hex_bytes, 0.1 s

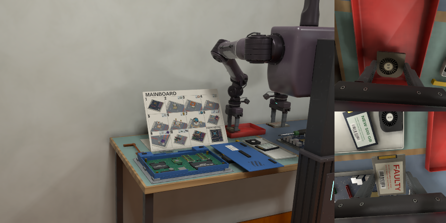R 596 467 1712, 0 100 0, -37 0 93, 69. L 385 534 1838, 0 100 0, 37 0 -93, 61. Base. Camera 570, 1 24 97, 100 -2 0

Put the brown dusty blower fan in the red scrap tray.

8008008008008008007667FB8008548008008008A3800800800
